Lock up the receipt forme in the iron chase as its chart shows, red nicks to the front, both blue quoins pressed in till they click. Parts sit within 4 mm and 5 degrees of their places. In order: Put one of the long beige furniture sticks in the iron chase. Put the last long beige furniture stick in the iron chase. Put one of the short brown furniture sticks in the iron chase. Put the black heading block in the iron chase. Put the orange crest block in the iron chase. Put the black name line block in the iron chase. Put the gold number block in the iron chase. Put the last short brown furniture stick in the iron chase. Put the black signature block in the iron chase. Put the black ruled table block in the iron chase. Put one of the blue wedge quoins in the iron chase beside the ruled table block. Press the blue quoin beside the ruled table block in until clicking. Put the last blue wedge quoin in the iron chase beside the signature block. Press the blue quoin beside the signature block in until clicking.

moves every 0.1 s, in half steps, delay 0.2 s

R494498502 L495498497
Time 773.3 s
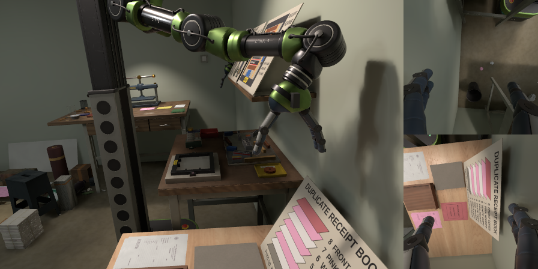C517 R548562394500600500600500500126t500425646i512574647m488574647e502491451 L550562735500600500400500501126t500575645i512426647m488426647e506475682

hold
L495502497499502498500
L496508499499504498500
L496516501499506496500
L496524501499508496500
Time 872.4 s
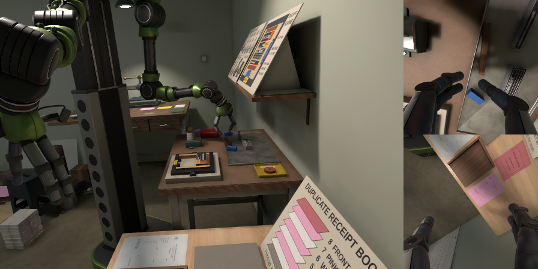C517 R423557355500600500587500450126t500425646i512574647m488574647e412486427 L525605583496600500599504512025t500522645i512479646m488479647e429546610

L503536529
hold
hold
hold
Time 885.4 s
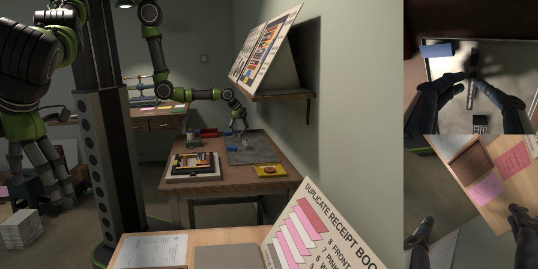C517 R423557355500600500587500450126t500425646i512574647m488574647e412486427 L546617612495600500600505492017t500517646i512483646m488483646e446547607

Lt500501499i500504500m500504500
Li500505500m500504500
Lt500501500i500506500
Li500502500m500501500
Lt500494498i500504498m500503499
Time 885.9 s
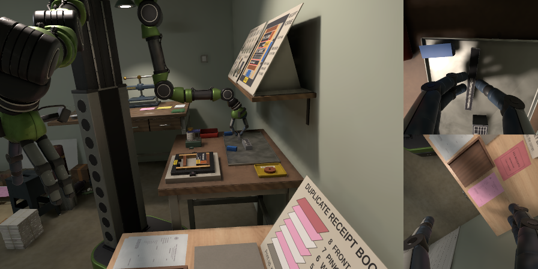C517 R423557355500600500587500450126t500425646i512574647m488574647e412486427 L545617612495600500600505492012t500517645i512489647m488488646e446547607

Lt500488495i500508496m500507497
L501498502499502498500t500484493i500512494m500511495
L496480499496506493500t500486494
L487460493492514488500i500512495m500511496
L476434478488528481500
L462418459487544479500
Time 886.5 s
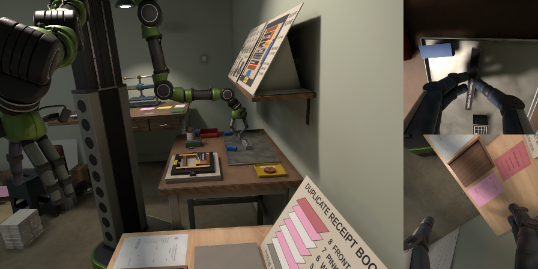C517 R423557355500600500587500450126t500425646i512574647m488574647e412486427 L545616612497600499599503490008t500515644i512489646m488489646e443547607

L447420431490566480500
L433432406495584485500
L425452389500596487500
L423466382503600491500
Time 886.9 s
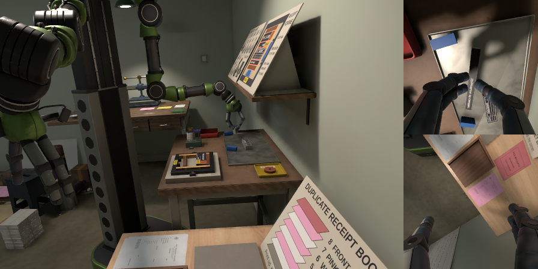C517 R423557355500600500587500450126t500425646i512574647m488574647e411486427 L538603603507599492591490461008t500515644i512489646m488489646e431547606

L421478380504602492500
L418482379505604494500
L416486380504604492500
L415488382504604492500
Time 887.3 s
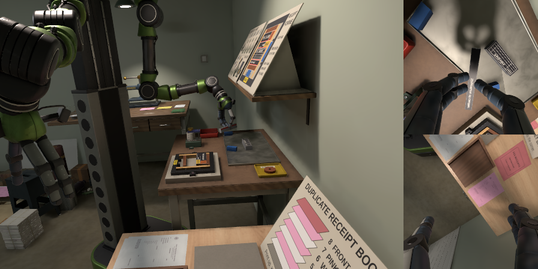C517 R423557355500600500587500450126t500425646i512574647m488574647e412485427 L525597581508599490552488415008t500515644i512489646m488489646e425546608

L415490382504602492500
L415490384504602492500
L415490384505602490500
L415492384505602490500
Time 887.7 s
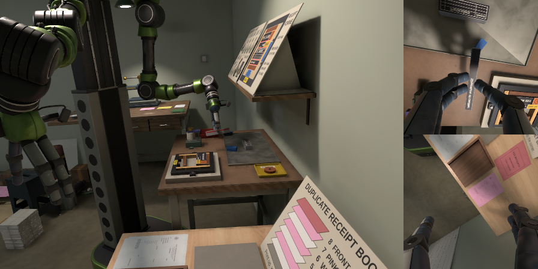C517 R423557355500600500587500450126t500425646i512574647m488574647e412486427 L510595560507599490491490401008t500515644i512489646m488489646e426546611

L417492383505604490500
L418496385506604492500m500512495
L419502387508602493500
L422512390510600493500
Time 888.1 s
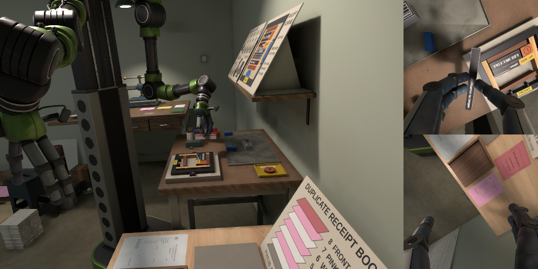C517 R423557355500600500587500450126t500425646i512574647m488574647e412486427 L495594539508599489433497425008t500515644i512489646m488489646e436547609

L432528404513592496500
L446542421518580498500
L462546445519562500500
L477542465515542502500
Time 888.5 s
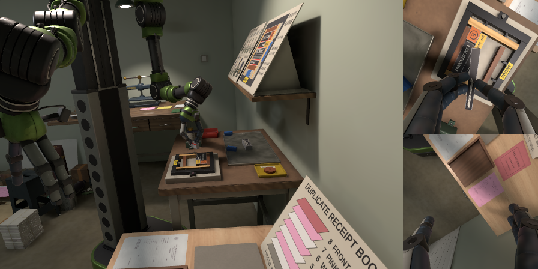C517 R423557355500600500587500450126t500425646i512574647m488574647e412486427 L482598520506600493403504475008t500515644i512489646m488489646e446546597

L489526485509522501500
hold
hold
hold
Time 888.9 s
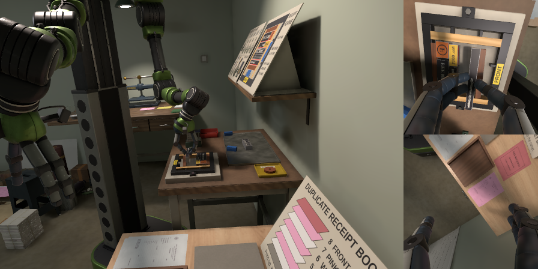C517 R423557354500600500587500450126t500425646i512574647m488574647e412486427 L478605514505600500400505500008t500515644i512489646m488489646e450545589

hold
L503496501501500497500
L504498501503498497500
L503506501503498497500
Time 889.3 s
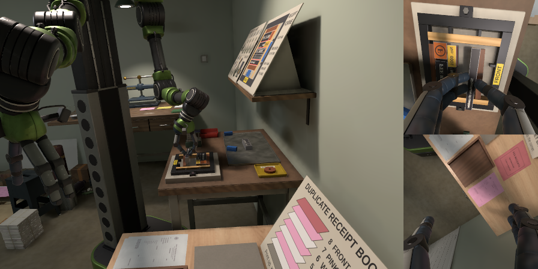C517 R423557355500600500587500450126t500425646i512574647m488574647e412486427 L478605514505600500400505500008t500515644i512489646m488489646e450545588

L501516502
L499522503
L499522503
L496518501
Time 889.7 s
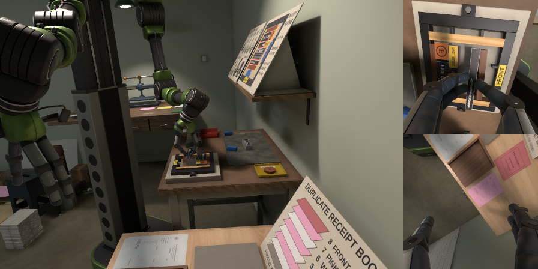C517 R423557355500600500587500450126t500425646i512574647m488574647e412486427 L479607514507600502400507500008t500515644i512489646m488489646e450545588

L492512502
L486504502
L480500504
L480498504
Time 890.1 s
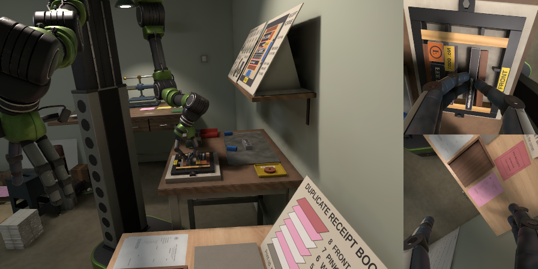C517 R423557355500600500587500450126t500425646i512574647m488574647e412486427 L478611513507600502400507500008t500515644i512489646m488489646e450545588

L482498503
hold
L492500502
hold
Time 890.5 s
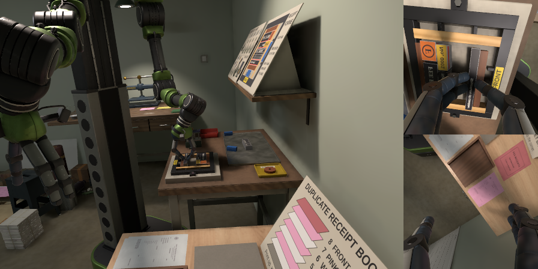C517 R423557355500600500587500450126t500425646i512574647m488574647e412486427 L475611514507600502400507500008t500515644i512489646m488489646e448545589

Lt500488495m500513494
hold
L499500503t500491497i500509497m500510496
Lt500497499i500503499m500503499
L501500502t500501500i500499500m500499500
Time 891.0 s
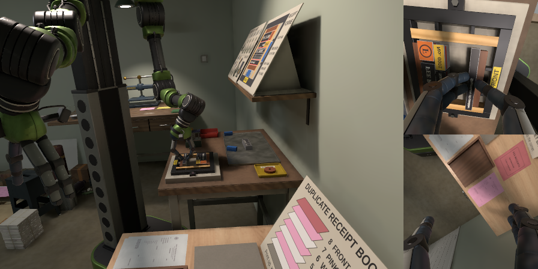C517 R423557355500600500587500450126t500425646i512574647m488574647e412486427 L475611514507600502400507500008t500515644i512489646m488489646e448545589

Lt500502500i500498500m500498500
hold
Lt500502500
hold
